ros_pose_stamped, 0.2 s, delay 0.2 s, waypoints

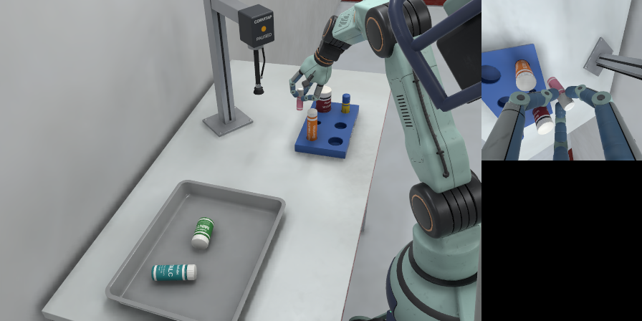R 328 -494 172, 43 -17 -89, 60 -68 42, 16, tips 0 -14 144, 15 7 145, -16 7 145. Camera 176 775 950, 22 -75 -63, -97 -21 -8
pose: {position: {x: 0.3282, y: -0.4941, z: 0.1722}, orientation: {x: 0.900, y: 0.365, z: 0.171, w: 0.164}}
gripper: {position: 0.0156}
thumb: {thumb_x: 0.0000, thumb_y: -0.0136, thumb_z: 0.1436}
index: {index_x: 0.0146, index_y: 0.0068, index_z: 0.1451}
middle: {middle_x: -0.0163, middle_y: 0.0068, middle_z: 0.1448}

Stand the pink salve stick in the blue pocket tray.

pose: {position: {x: 0.2847, y: -0.5445, z: 0.1154}, orientation: {x: 0.878, y: 0.392, z: 0.156, w: 0.226}}
gripper: {position: 0.0006}
thumb: {thumb_x: 0.0000, thumb_y: -0.0117, thumb_z: 0.1424}
index: {index_x: 0.0038, index_y: 0.0053, index_z: 0.1409}
middle: {middle_x: -0.0057, middle_y: 0.0052, middle_z: 0.1407}
